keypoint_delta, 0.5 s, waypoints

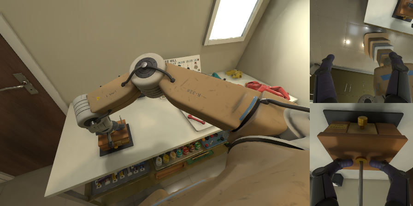R -223 506 339, -14 90 42, -94 1 -34, 34, tips 0 -26 130, 0 25 130. L -416 156 -16, 0 100 0, 81 0 58, 126, tips 0 75 146, 0 -74 147. Base. Head -36 42. Camera 593, 0 67 74, 100 0 0

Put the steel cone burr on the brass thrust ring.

R583493507494497504503497508t500501500i500500500 L500500500
